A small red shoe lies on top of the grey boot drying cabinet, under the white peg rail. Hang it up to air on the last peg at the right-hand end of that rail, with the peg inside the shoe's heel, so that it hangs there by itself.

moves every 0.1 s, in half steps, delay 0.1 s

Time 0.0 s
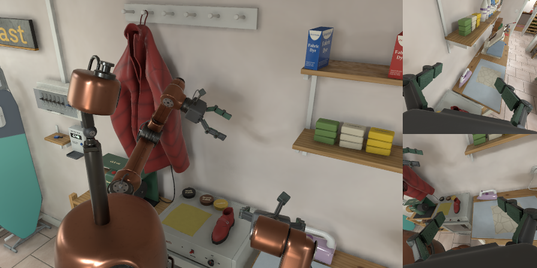C525 R551665454523549584595506470138e520710362 L526644570587549490479519404138e435677623

hold
L500502498500496504500
L500504496500490508500
L502510492499480516500
L503520488501470524500
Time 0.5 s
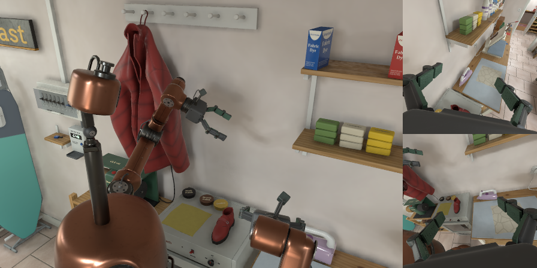C525 R551665454523549584595506470138e520710362 L526645570586551493481518403138e436676623

L505536484499456528500e550436461
L507558480499442528500e540422454
L509582478499432520500e524420455
L509602478499430512500e516428459
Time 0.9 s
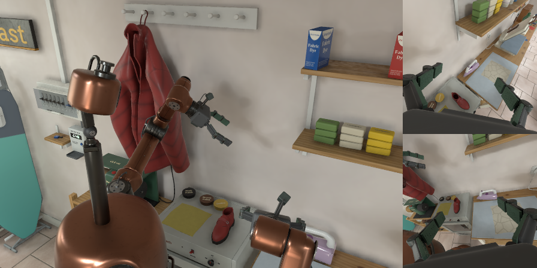C525 R552665454523549584595506470138e520710362 L527652567576563513504515401138e443668617

L511620483500434502500e514440463
L511632487500440496500e516450465
L509642488500446492500e526464467
L507646488501452490500e536472466
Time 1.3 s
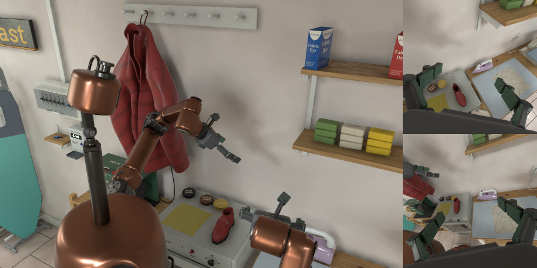C525 R552665454523549584595506470138e520710362 L529671564566564540539516409138e446657611

L505650490501456488500e546476460
L504650492501460486500e554476455
L500652494503464484500e563478447
L496654498503466484500e570474434
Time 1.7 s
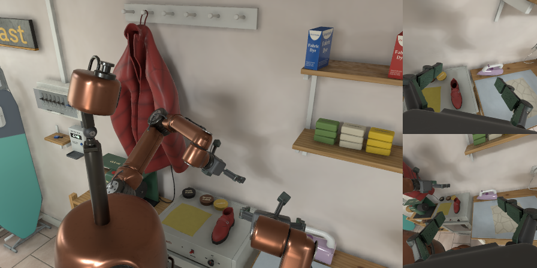C525 R552665454523549584595506470138e520710362 L531696562558559556562513423138e453652604

L492654500505470482500e580480420
L490652501505472482500e589488410
L486654503505474484500e598494395
L480652507505474484500e604512389
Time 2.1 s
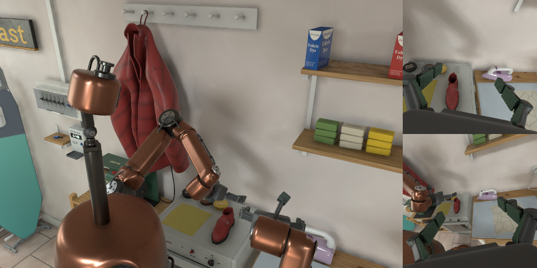C525 R552665454523549584595506470138e520710362 L530722562553551568576508435138e466649592

L473652511507476484500e609546402
L467652512507480484500e608586425
L461648514505484486500e597614445
L455642516505488490500e582620462
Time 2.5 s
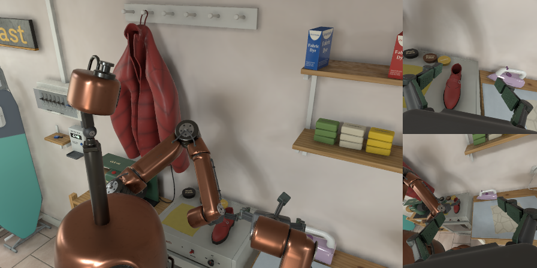C525 R552666453523549584595506470138e520710362 L526747563548544576584503446138e484655576

L451624517502492494500e559612477
L451602515502494496500e543596488
L457576514e528572491
L467552510e518550495
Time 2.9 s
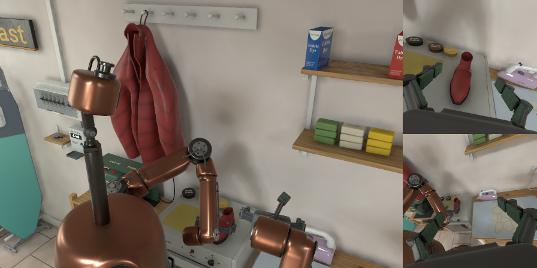C525 R552666453523549584595506470138e520710362 L518767566546540579587500450138e496673571

L480530507
L488516503
hold
hold
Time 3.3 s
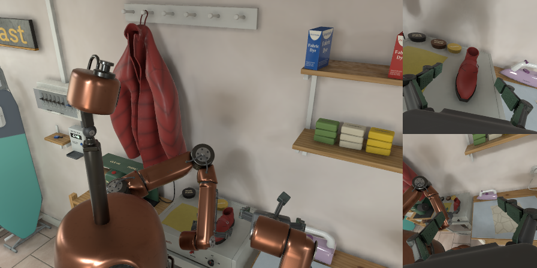C525 R551665453523549584595506470138e520710361 L515772567545540580587500450138e498680570

hold
L500502502
L506512508
L511526519500500500472
L520546535
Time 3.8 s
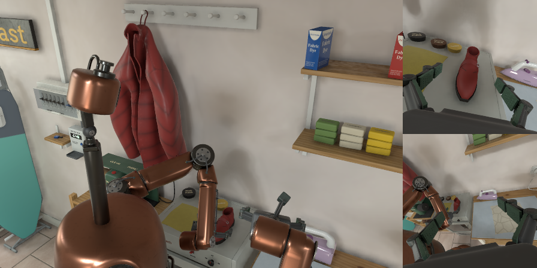C525 R551665453523549584595506470138e520710361 L515773568545540580587500450138e498681571

L526560545
L528564547
L524558543
L516544531
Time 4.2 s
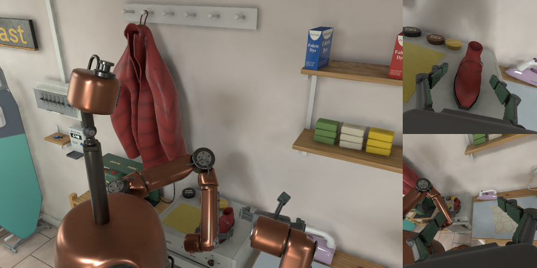C525 R552665454523549584595506470138e520710361 L520782575545540580587500451111e498686574

L511530523498500500500
L505516512
hold
hold
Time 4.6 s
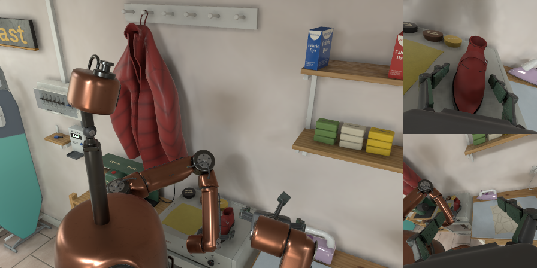C525 R552665454523549584595506470138e520710361 L521787578545540580587500451110e498690576

L500500500500500500460
L500500500500500500460
L500500500500500500460
L500500500500500500460
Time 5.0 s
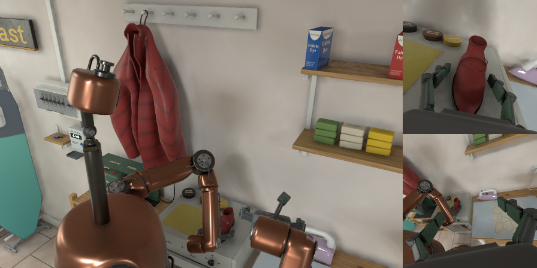C525 R552665453523549584595506470138e520710361 L522788578545540580587500451102e498690576

L500500500500500500460
L500498500500500500462
hold
hold
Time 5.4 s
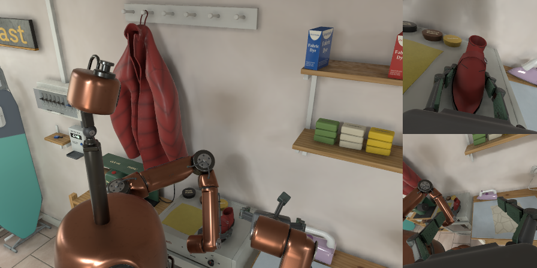C525 R552665453523549584595506470138e520710361 L522788578545540580587500451074e498690576

hold
hold
hold
hold
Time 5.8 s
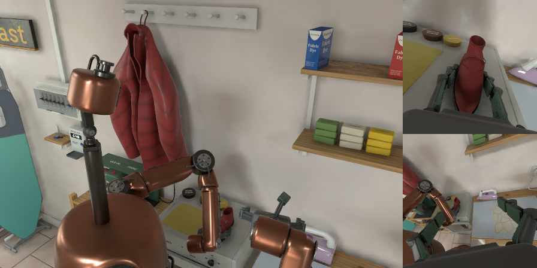C525 R552665453523549584595506470138e520710361 L522788578545540580587500451065e498690576

hold
hold
L502484498
L506464496498500500500e492464502
R498498500 L512432493496502500500e482430507
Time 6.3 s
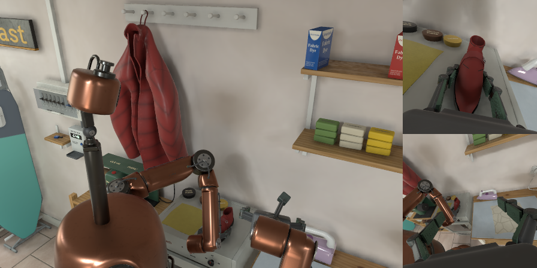C525 R552665454523549584595506470138e520710361 L522787578545540580587500451063e498690576

L517404487492502502500e467402514
L517372481486504503500e440370535
L515350477478506505500e409352553
L511338475468510504500e372348573
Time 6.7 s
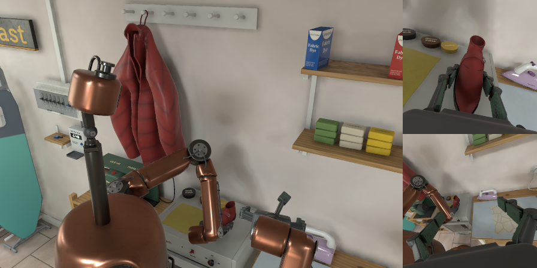C525 R552665453523549584595506470138e520710362 L524774577545544577586499450063e493675579

L508334470458512504500e337360592
L502336468450516501500e308388606
L496336466446520499500e290424613
L492338464442522493500e284466613
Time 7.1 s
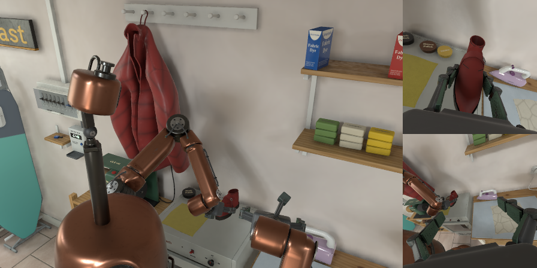C525 R552665453523549584595506470138e520710362 L526748572548561563584490446063e469652593

L488338463438524489500e288504605
L486340463437526483500e299534592
L486338463437528479500e316554579
L482338463439528473500e334568564
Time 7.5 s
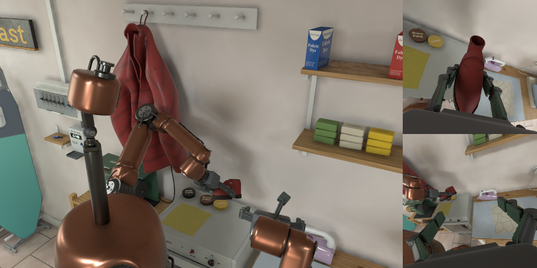C525 R551665454523549584595506470138e520710362 L524722566557575533575468443063e434649610

L480338465440528469500e353574548
L476338467442530467500e370576537
L476338467442532465500
L474340469444532461500
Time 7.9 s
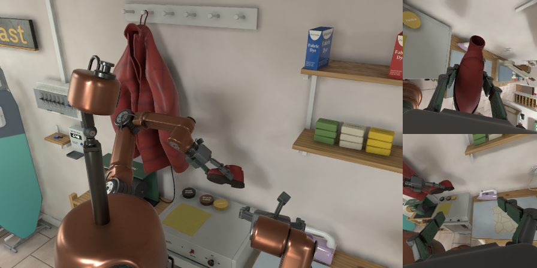C525 R551665454523549584595506470138e520710362 L521696560571570497559438448063e409660619

L473342471444532459500
L471346472444532459500
L471348476444532459500
L473354481446532461500
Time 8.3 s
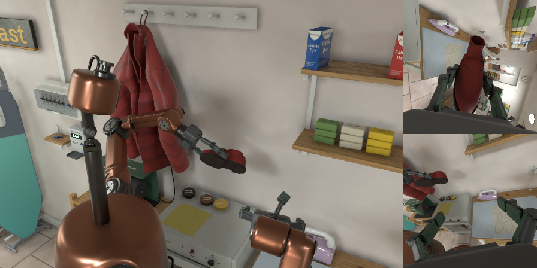C525 R551665454523549584595506470138e520710362 L516670554580548464534414462063e395670621

L477362485450530463500
L479372489452528465500e482530503
L482380491454526468500
L482390493456524470500
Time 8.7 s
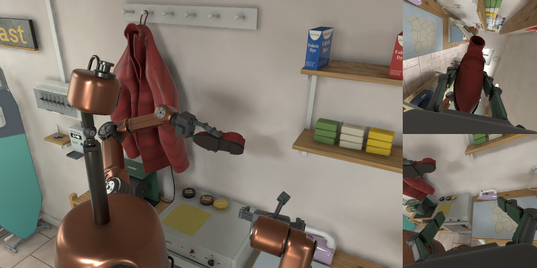C525 R551665454523549584595506470138e520710362 L511648550578518440510402484063e388676621

L484398495459524472500
L484406499461522474500
L486410499463520474500
L488412501463518476500
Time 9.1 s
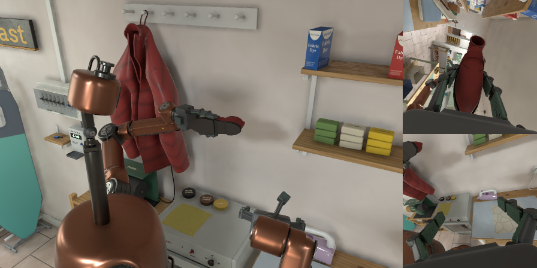C525 R551665454523549584595506470138e520710362 L508630549569490428493400507063e389678622

L488414501463518476500
L490414505463516478500
L490414507461516478500
L491410512459516478500
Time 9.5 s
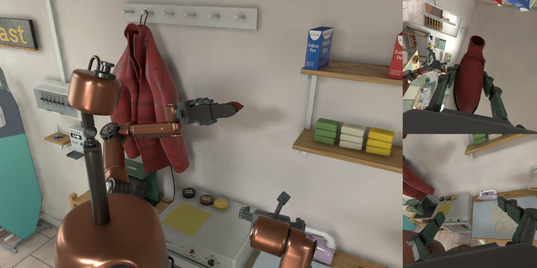C525 R551665454523549584595506470138e520710362 L506616549557467425482406528063e391676622

L495406516455514476500
L499402522451510473500
L505398528447506471500
L510394539442502469500
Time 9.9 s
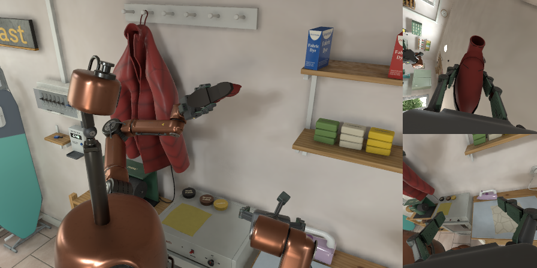C525 R551665454523549584595506470138e520710362 L505602552544442431474418551063e395670621

L517396549438494469500
L527400559434486467500
L535408568432476466500
L546416578434466467500
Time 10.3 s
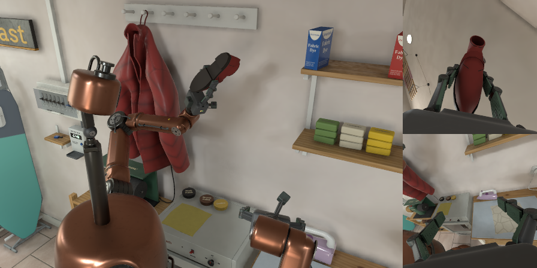C525 R551665454523549584595506470138e520710362 L507585558532416455460446574063e404659618

L557424589438460467500
L567434598445460471500
L573444602457464476500e607444445
L571458596471474484500e586464456
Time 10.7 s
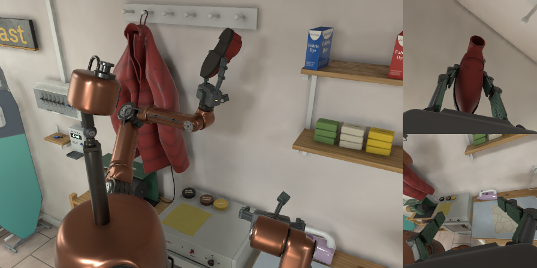C525 R551665453523549584595506470138e520710362 L516572572519402493438482577063e421646610

L560468583483484489500e566478467
L545478562490492493500
L530486544494496498500
L517490523
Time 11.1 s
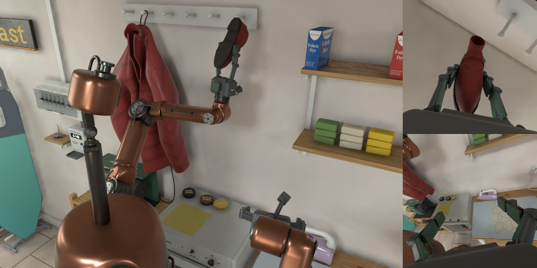C525 R552665454523549584595506470138e520710362 L527566586511401508428497570063e433641604

L507494510
hold
hold
hold
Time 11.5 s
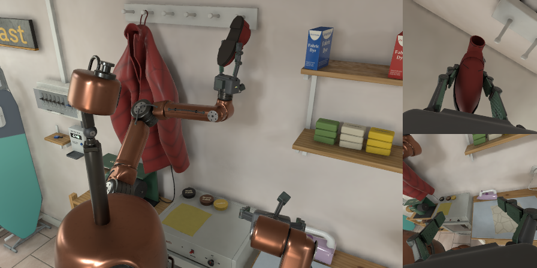C525 R551665454523549584595506470138e520710362 L529566589511401509428498569063e435641604

hold
hold
L496496500
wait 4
L496486498502494496500
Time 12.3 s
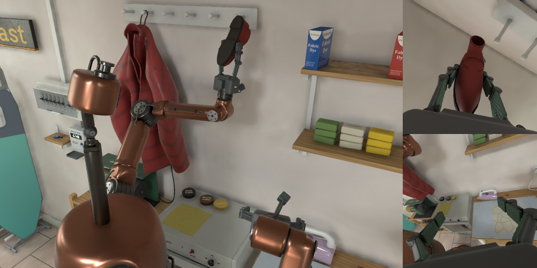C525 R551665454523549584595506470138e520710362 L529565590511401509428498569063e435641604

L492472502504486492500
L488452505507478486500
L483442513509474482500
L479438523509474482500
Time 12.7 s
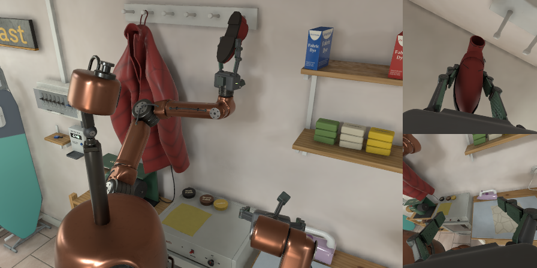C525 R551665454523549584595506470138e520710362 L528561590505400507423500563063e437640603

L476442535509474482500e517490483
L480452545507478486500e515492487
L485464553507482488500e516498491
L499482554e518504497
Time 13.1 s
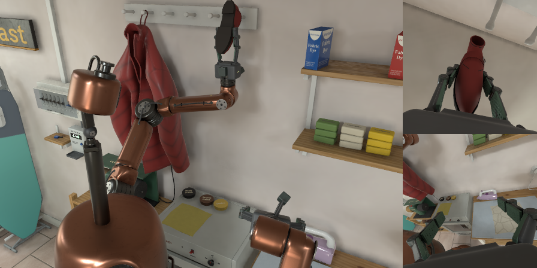C525 R551665454523549584595506470138e520710362 L525552596495400502415505552063e441639600

L513500551502494496500e522510499
L522512547e524512499
L522516541e524514499
L516512531e518510499
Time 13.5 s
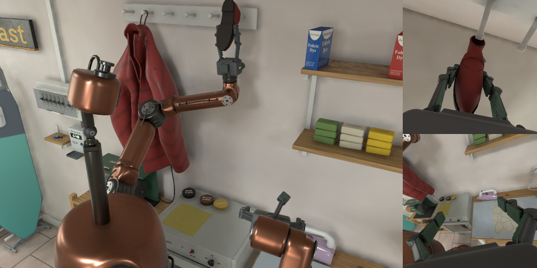C525 R552665454523549584595506470138e520710361 L527552604493400500413506549063e444640600

L511508521e512506499
L505502510
hold
hold
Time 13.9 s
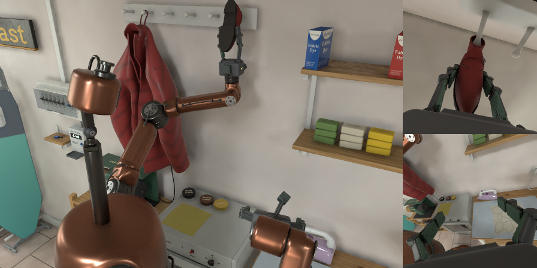C525 R551665454523549584595506470138e520710362 L529554608493400500413506549063e447641599

hold
hold
L503502510
L511506521
L518514533498500502500
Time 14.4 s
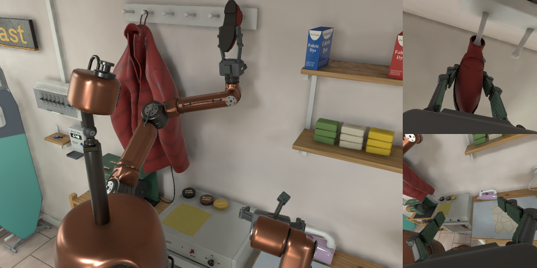C525 R551665454523549584595506470138e520710362 L529554609493400500413507549063e447641599

L526518541
L528522545494500504500
L528520545492500506500
L526520543488500507500
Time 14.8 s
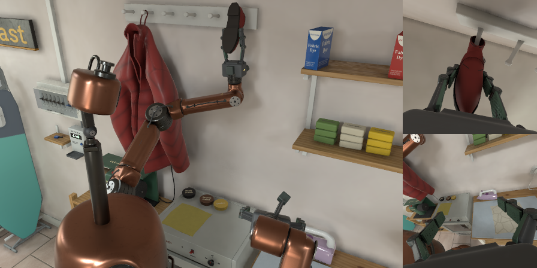C525 R551665454523549584595506470138e520710362 L533557615494400502413506549063e451644599

L524520541486502509500e504504500
L522520537484502509500
L520522533484502509500
L515518525486500509500
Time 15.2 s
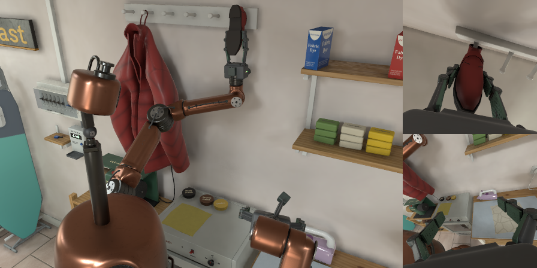C525 R551665453523549584595506470138e520710362 L537560622498400509413506549063e453645600

L509514518488500505500
hold
hold
L504504508
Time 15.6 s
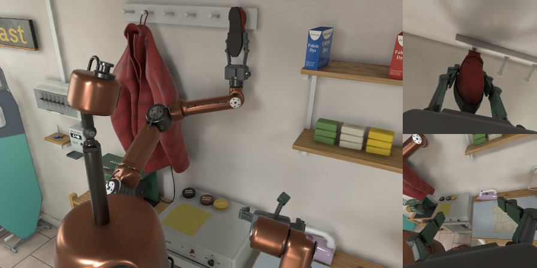C525 R551665453523549584595506470138e520710362 L539562624501401514413507549061e452646600

L504504508498500502500
hold
hold
L500500502498500500500
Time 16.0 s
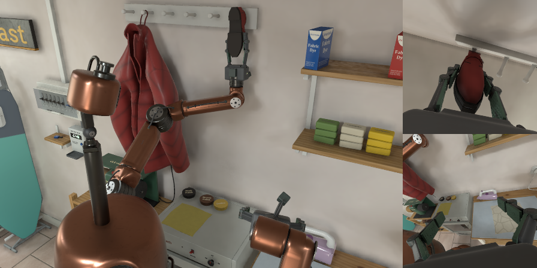C525 R551665453523549584595506470138e520710362 L539562624501401514413506549061e452646600

L500498502
hold
hold
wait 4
L498500502500500500540
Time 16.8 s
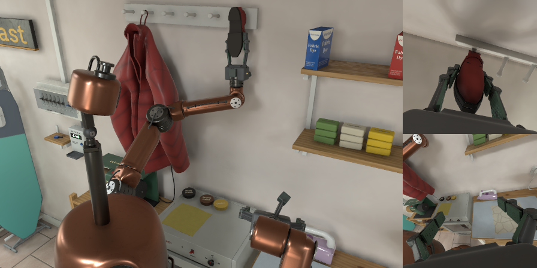C525 R551665453523549584595506470138e520710362 L539563624500401514413507549061e452646600

L498500502500500500540
L500500502500500500540
L500498498500500500540
L500498496500500500535
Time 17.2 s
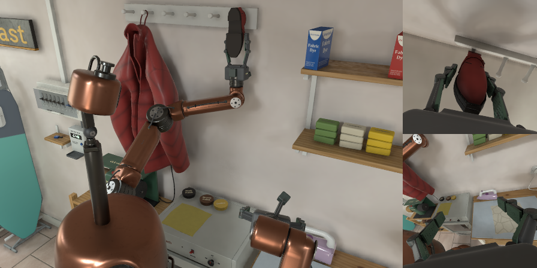C525 R551665454523549584595506470138e520710362 L539563625500401514413507549077e452646600

hold
hold
hold
hold
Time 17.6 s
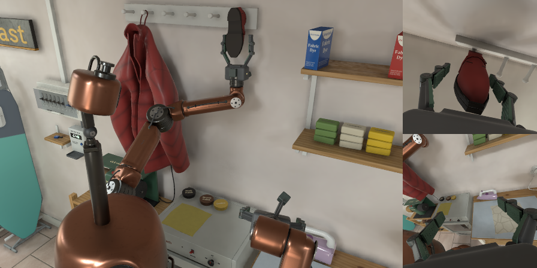C525 R551665454523549584595506470138e520710362 L539563624500401514413507549108e452646600

L498500500
L498504500
L498516498498500502500
L496532492
L489556479
L484574467e469510524
